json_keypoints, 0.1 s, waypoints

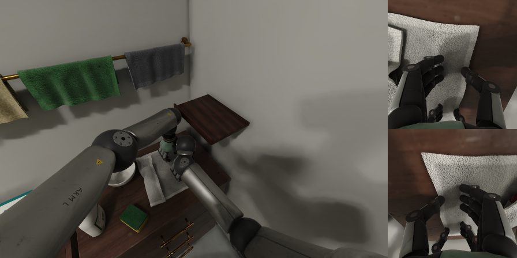R 576 -22 24, 13 7 -99, -44 90 1, 29, tips 0 -25 145, 23 22 147, 0 22 147, -23 22 147. L 696 35 26, 14 4 -99, 44 -90 3, 34, tips 0 26 145, 23 -25 147, 0 -25 147, -23 -25 147. Base. Head -8 42. Camera 138 -11 706, 73 -10 -67, -14 -99 0
{"right": {"points": [559.8, -30.1, 142.8, 586.5, -43.6, 24.0, 565.1, 0.6, 24.3], "thumb": [0.0, -24.5, 145.2], "index": [23.0, 22.3, 146.5], "middle": [0.0, 22.3, 146.6], "ring": [-23.0, 22.1, 146.7]}, "left": {"points": [679.3, 30.3, 145.1, 707.4, 10.6, 27.1, 683.9, 58.7, 25.6], "thumb": [0.0, 26.3, 144.9], "index": [23.0, -24.8, 146.8], "middle": [0.0, -25.0, 146.7], "ring": [-23.0, -25.0, 146.6]}, "base": [0.0, 0.0, 0.000], "head": [-0.140, 0.732]}

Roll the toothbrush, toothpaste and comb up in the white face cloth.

{"right": {"points": [560.0, -30.3, 142.6, 586.8, -43.7, 23.9, 565.4, 0.4, 24.2], "thumb": [0.0, -24.2, 144.5], "index": [23.0, 21.7, 146.4], "middle": [0.0, 21.6, 146.6], "ring": [-23.0, 21.6, 146.5]}, "left": {"points": [679.3, 29.3, 144.8, 707.6, 9.7, 26.7, 684.0, 58.3, 25.4], "thumb": [0.0, 26.5, 144.8], "index": [23.0, -24.9, 146.7], "middle": [0.0, -24.8, 146.6], "ring": [-23.0, -25.1, 146.5]}, "base": [0.1, -0.1, -0.001]}
